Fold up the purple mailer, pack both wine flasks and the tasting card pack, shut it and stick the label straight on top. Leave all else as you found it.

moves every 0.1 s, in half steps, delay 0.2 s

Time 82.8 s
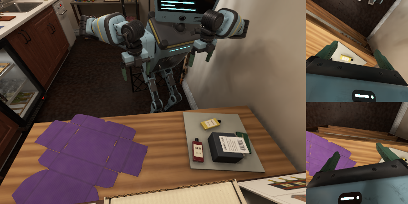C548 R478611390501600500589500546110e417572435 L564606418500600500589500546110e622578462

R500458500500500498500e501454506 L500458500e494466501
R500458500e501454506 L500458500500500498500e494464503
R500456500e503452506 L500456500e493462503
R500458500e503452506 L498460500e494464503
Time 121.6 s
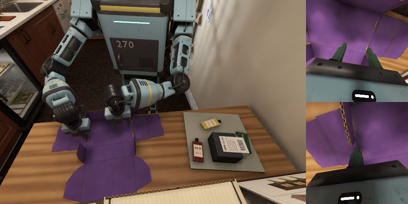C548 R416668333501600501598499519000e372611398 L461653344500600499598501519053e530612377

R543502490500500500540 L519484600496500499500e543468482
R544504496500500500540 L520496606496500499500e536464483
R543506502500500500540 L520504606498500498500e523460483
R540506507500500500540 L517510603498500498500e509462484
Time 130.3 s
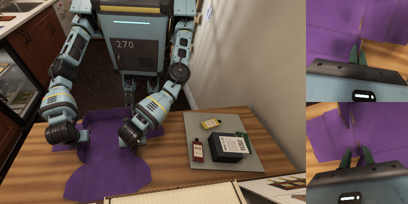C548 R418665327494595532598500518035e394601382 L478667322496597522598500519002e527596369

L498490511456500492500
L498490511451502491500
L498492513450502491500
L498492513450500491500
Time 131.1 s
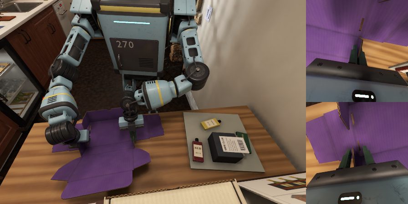C548 R418665327494595532598500518035e394601382 L478663327508590458598500519002e545594368

L499498504481500497500
L500502502493500497500
hold
hold
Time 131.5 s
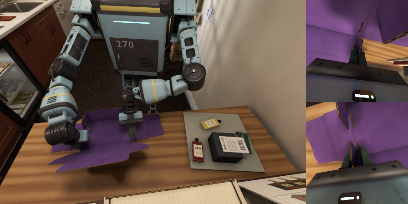C548 R418665327494594532598500518018e395601381 L477663329511578439598501519002e543595368

hold
L502502500500500500530
hold
L502500500
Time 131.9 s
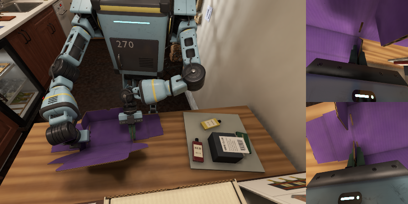C548 R418665327493594532598500519003e395601381 L477663329511578438598500518002e543595368

hold
R502502498498500498500 L500498502
L497480519498498498500
L493456540493498497500
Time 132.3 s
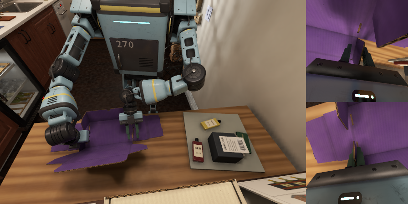C548 R418665327493594533598500518002e395601381 L477663329511578438598500518032e543595368

R500500500 L489442551491500498500e495480493
L492442552494500499468e497478493
R500504500491500498500 L519460549508502513500e547482499
R498508502481500497500 L557480542524506528500e614488513
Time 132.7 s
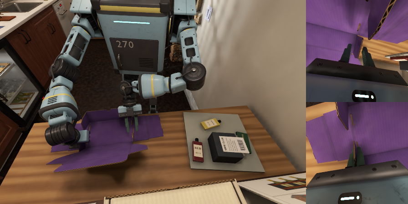C548 R418665327494594533598500519002e395601381 L476655337512575435598500519032e543593368

R499510504471500495500 L576488539531508537500e653488532
R499512506464500494500 L579488540534508538500e656484552
R497514507460500493500 L574490539534508538500e651480569
R497516505460500493500 L574494539534508540500e644478585
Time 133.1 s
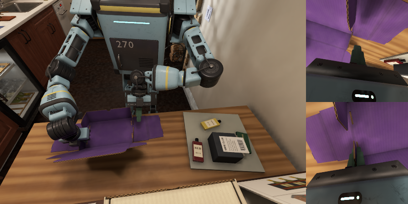C548 R418666327496598520598500518002e386605386 L485648347496584446598515516000e563590370

R499516504460498493500 L575510533530510539500e630480598
R499516504460498495500 L576526524525514538500
R499514504469500496500 L570534517521514535500
R498510502477500498500 L564536514516514534500
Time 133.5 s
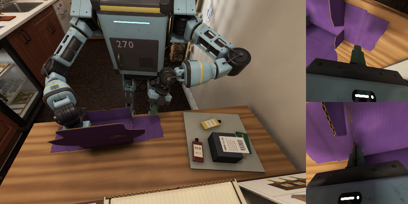C548 R418669329502599490598499518002e371611398 L502648355467589469590540516000e594585388

R500510500486500499500 L555532510514512530500
R500510498 L546526506511508524500
R500510498 L529516503507506515500
L513508502
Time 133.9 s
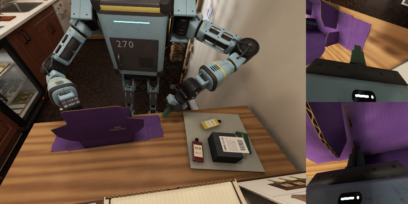C548 R418670329506596472598499518002e365614406 L516655359443580484579559514000e608582405

hold
L498500498500500500500
hold
hold
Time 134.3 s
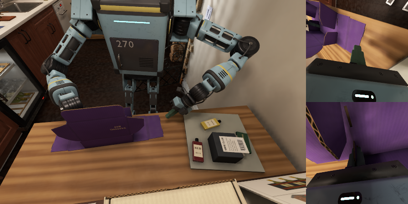C548 R418670329506596471598499518002e365614406 L520657359437577488575564514000e609582408

hold
hold
L498498498
hold
L500498498
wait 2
R498510498501500496500 L499508496
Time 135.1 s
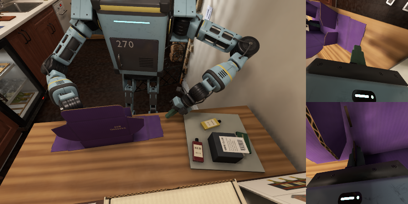C548 R418670329506596471598499518002e365614406 L520657359437577488575564514000e609582408

R498508498502500491500 L499518494
R498506498503500485500 L497528493500502500500
R498502498503500481500 L496532491
R498502498503500481500 L498526490
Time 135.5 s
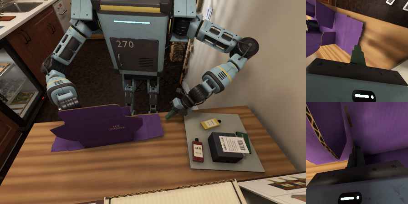C548 R418670329510595472598495518002e364614406 L520659358437577488575564514000e609583407

R500500498501500486500 L497518493
R500500498 L482512493
L468508494e483506473
L460506495
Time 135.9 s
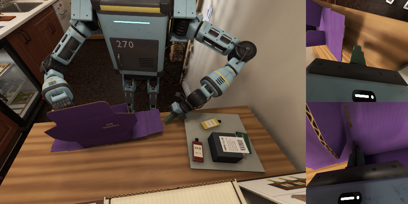C548 R417670329521594474597483518002e362615408 L519664356437577488575564514000e607586405

L462500493
R500502498498500502500 L470482493
R500504500497500505500 L479462496
R502506500498498509500 L473444497496496499500
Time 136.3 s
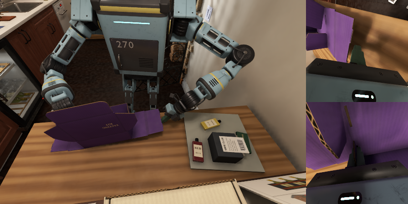C548 R417670329520594474597484518002e362615408 L510665355437577488575564514000e603588399

R502508502498498511500 L460434495491492498500
R502510502498500511500 L457444498486488492500
R502510502498500511500 L459456498480484490500
R500512500496500513500 L459462498477482488500
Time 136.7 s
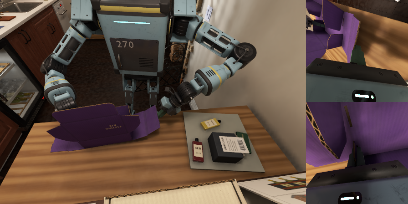C548 R417670329514595473598491518002e363615407 L504652354439577482576563514000e602585397

R500514500494500511500 L453462499470476483500e460546473
R498514502496500509500 L447462498463472478500
L440462497459470475500
L435466498456470474500
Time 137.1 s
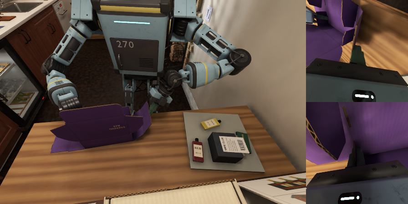C548 R418670329507596471598498519002e365615406 L494644355453578459581556514000e596590392

L429474501454470474500
L427484503454474474540e334546448
L448504506455484486540e384534477
L472526505453496501540e450532503
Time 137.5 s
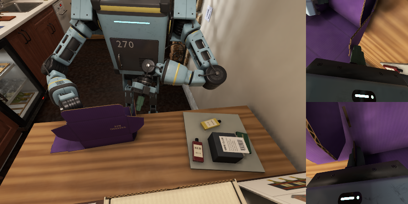C548 R418670329506595471598499519002e365615406 L480638354480565427588545516000e570603379

L490542502461504507540e489532516
L491546496467506510539e497528517
L484546491471506506500
R498512502 L478544490473504499500
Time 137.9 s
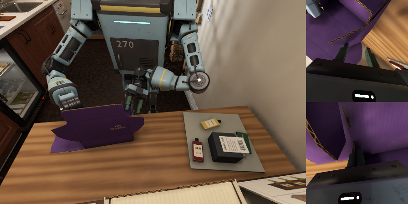C548 R418670329506595471598499519002e365615406 L474643355482538409587549504058e555610378

L471542495478500492500
L467538498485498483500
L478528490493498483500e462508501
L494514477e488492492
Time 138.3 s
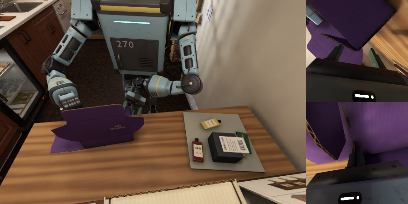C548 R418670329506595471598499519002e365615406 L469652354481520404588547493075e549617381

L504506469503500493500
L508506466505500493497
L507510474512502488500
L506518489522502476489
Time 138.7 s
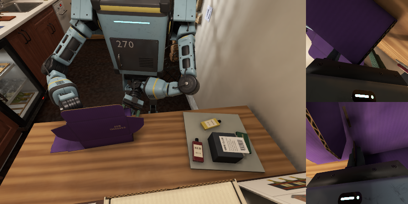C548 R418670329506595471598499518002e365615406 L467654349482520404591542492075e545617380

L506522497531502468500e499480486
L506524501535500467490e493478485
L505524505537498469500e486484488
L505524507537494471490e480490492
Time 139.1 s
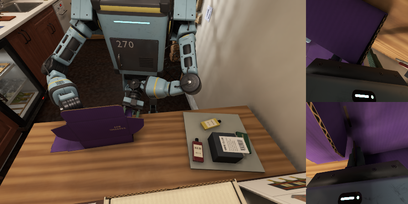C548 R418670329506595471598499518002e365615406 L469658348486539409597526496055e546613378

L504528511540490474500e475498495
L505528515541486478496e471502499
L503524506540484486500
L502518489540486497500
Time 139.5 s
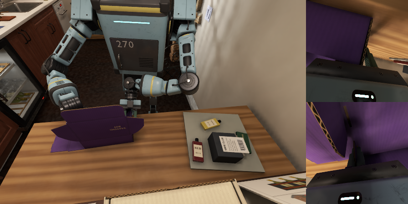C548 R418670329506595471598499518002e365615406 L470663350502564424600505507038e543611376

L504518479539490503500
L507518470538492505500
L508516468532496506500
L509514472523498504500
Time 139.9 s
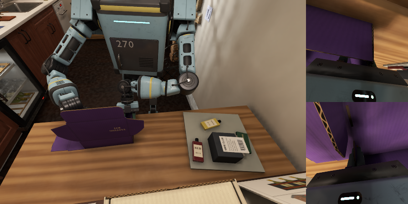C548 R418670329506595471598499518002e365615406 L470666349509584447599500516038e541611376

L507508484513500502500
L507504495504500501462
L512502500e512494498
L516502501
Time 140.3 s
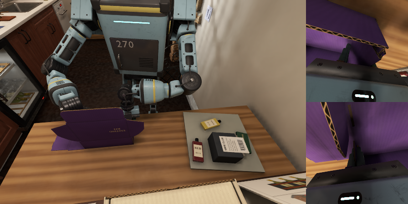C548 R417670329506595471598499518002e365615406 L471668345507592460598500518037e543610376

L510502498
hold
hold
hold
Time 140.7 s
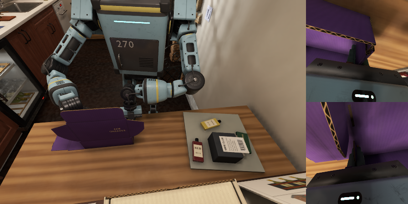C548 R417670329506595471598499518002e365615406 L474668345506592461599501516009e546609376

hold
hold
L502502498498500498508
L504504497498504498500
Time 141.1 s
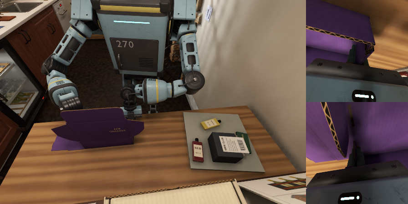C548 R417670329506595471598499518002e365615406 L474668345506592461599500515009e546609376

L504510497498504500500
L504518497
L504528497
L504536499
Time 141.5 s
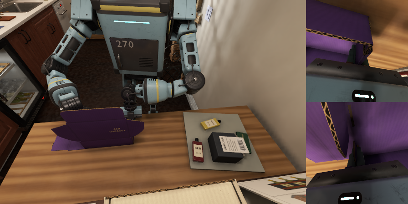C548 R418670329506595471598499518002e365615406 L474669345505591460599500512010e547609376

L506540499
L506542497
L506540497
hold
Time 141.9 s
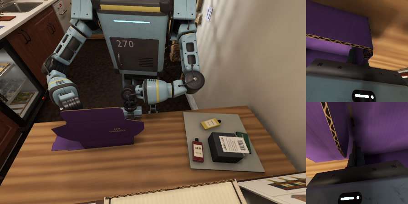C548 R418670329506595471598499518002e365614406 L474670345505592461599500512010e546610376

hold
hold
hold
hold
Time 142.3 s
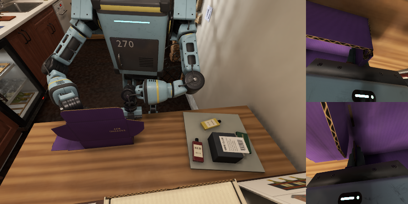C548 R418670329506595470598499518002e365615406 L474670345505592462599500512010e546610376

hold
hold
hold
L507540495494500499510
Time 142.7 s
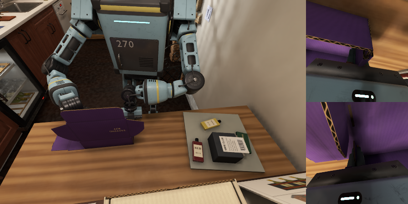C548 R418670329506595470598499518002e365615406 L474670346505592462599500513010e546610376

L507542495494500499508
hold
hold
hold
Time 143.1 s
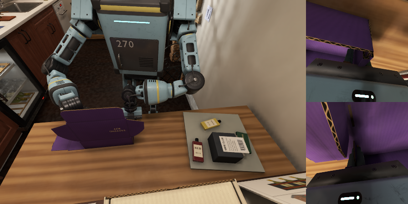C548 R418670329506595470598499518002e365615406 L473671346503593463599501512018e547610376

hold
hold
hold
hold
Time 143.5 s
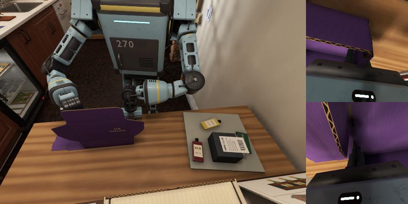C548 R418670329506595470598499518002e365615406 L473671346503593463599502512018e547610376

hold
hold
R500508502502498502530 L511532492491500496483
R501498504502500502500 L511524494
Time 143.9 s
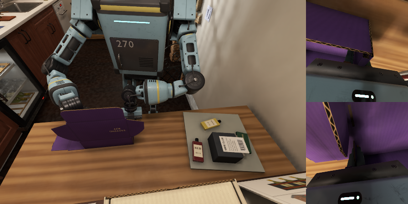C548 R418670329506595470598499518002e365615406 L473671346503593463599502512018e547610376

R498464511502502502500 L511516492
R499422516500506500500e475470497 L507508493
R496402521500508500500 L507506493
R494410523504506499468 L507508495
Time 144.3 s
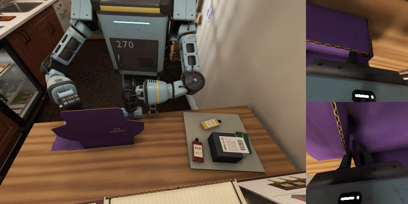C548 R417664331505596471599500517032e364614406 L474671346504593463599500512009e547610376

R493444518513504492500 L519508494e514494501
R494478509519500482500 L537510491e531492502
R493494503522498478500 L554510486e548494507
R491496504522498476500 L570510481e561492511
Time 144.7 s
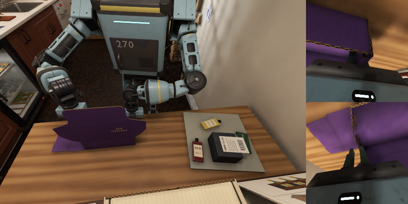C548 R416648335508597476599495513010e359607405 L477670344505592461599500513009e549609376

R492500500520498476500 L576510480e563490513
R490506492518498474500 L574510482e562490515
R488514482515496473500 L574512482e560488517
R487520476513496471500 L576512480
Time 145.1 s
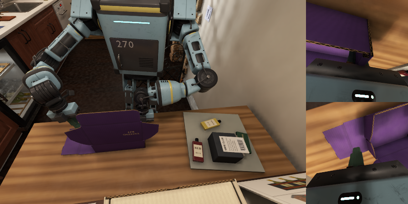C548 R413647335526596491596475513000e358606405 L491670341505592461599500513009e561607377

R489524472511498471500 L576512480
R488526468511498471500 L574512482
R485528464509498472500 L562512484
R485526466507498472500 L547512489
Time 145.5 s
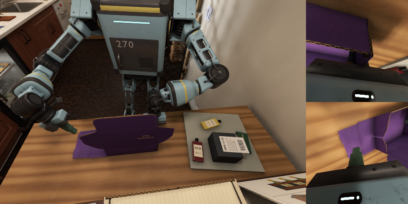C548 R411651330546589501588454512000e360607403 L506670337504592462599501513009e573603381

R489522474506500478500 L525512493
R492516481505500485500
R496510491502500491500
hold
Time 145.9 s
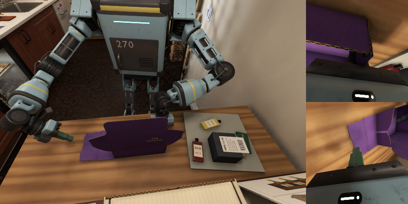C548 R408655323562578507577437510000e368607397 L513670335504592462599501513009e580601384

L506510499
hold
hold
R502510498 L504510499494502503500
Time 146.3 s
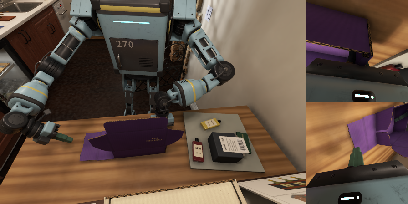C548 R408656322564576508576435510000e370607395 L514670335504592462599501513009e580601384

R502520500 L504508499494502509500
R502528500500498500500 L506506499493500516500
R502532500 L506504499493500518500e528496521
R502528498 L504504499493502516500
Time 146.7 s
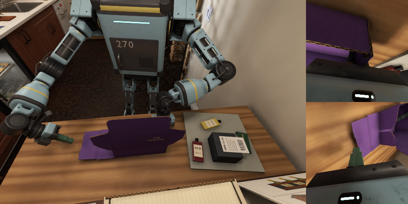C548 R408659322564576508576436510000e371607395 L514670335499592461599506513009e582601385

R504522499500498502500 L502504500494502511500
R517516503 L500504500497500507500
R533510504
R540506505
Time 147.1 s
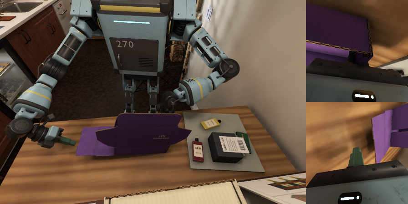C548 R409664322563577509576436511000e374608394 L515670335490590458598517513009e587600389

R538502505
R529488505 L500506500497502496500
R521468504 L498506500499502494500
R525448503 L500508500500500490500
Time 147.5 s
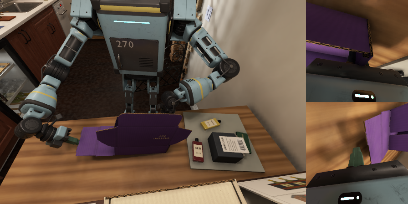C548 R417664323563577509576436511000e375610395 L515670335490590458598517513009e587600389

R538438505 L500510500499500486500
R550438505501500504500e491488496 L498510500497500484500
R556444506501500508500 L498512500497502484500
R560450507498500513500 L498512500498502488500
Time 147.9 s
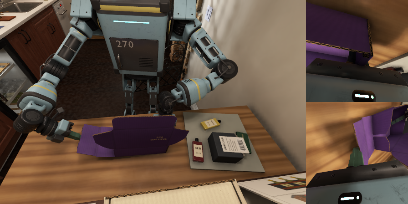C548 R423652324563577508577437511000e373610396 L514670335498592460599508513009e584600387

R564458506497498519500 L498514500496502491500
R569464507498498521500
R571472507498500521500
R571482507498500521500
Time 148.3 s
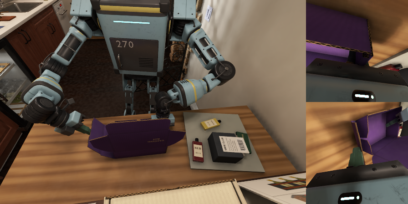C548 R437641326553584507584446512000e374607393 L514670335505592462599501513009e581601384

R571492507497500517540
R549516503490506502540 L500512500494502499500
R522540500485510486540
R508552500485510483540
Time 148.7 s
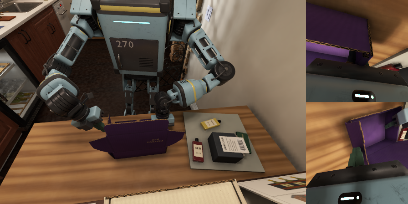C548 R452638328542591504590458513007e383604387 L514670335505592462599500513009e580601384

R512552500485508485540
R520552498486506492532
R526552495488506502500
R528542497486506513500
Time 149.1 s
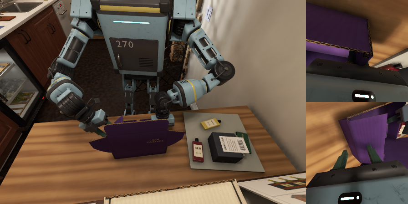C548 R455648328552585491585449512065e380613394 L514670335505593462599500513009e580601384

R522536500484506523493e515502495
R511536496482506532500
R497538493479506539486
R488542492481504540500
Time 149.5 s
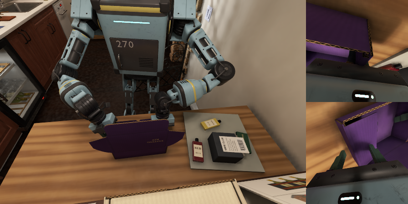C548 R460657328542588479591460513068e382616396 L514670335505592462599500514009e580601384

R486542490483502540488
R488538490484502536500
R490530490487500527493
R491518494493500516500
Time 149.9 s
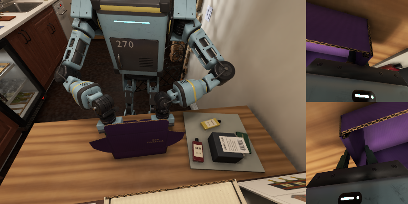C548 R459665326515592464598489514045e387616394 L514670335505593463599500513009e580601384

R481514495498502509461
R475512495
R464512493
R470514493
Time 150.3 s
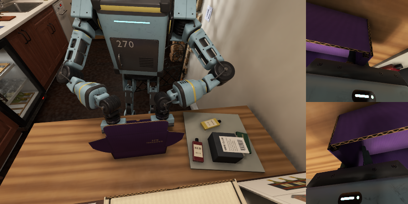C548 R459666326508591459599497515026e390617393 L514670335505593464599500513009e579601384

L504510499
hold
hold
R483520495501502504508 L506512499490502500508
R485528495 L506516499
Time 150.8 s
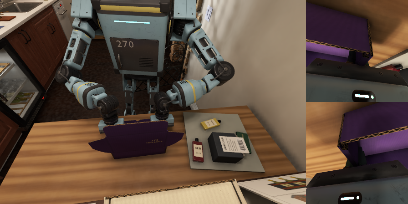C548 R457666325507591459599499515009e389617393 L513670335505593464599500514009e579601383

R485538495 L506522499
R485540497 L504526501
R485544497503502504500 L504530501
R485548497 L504532501
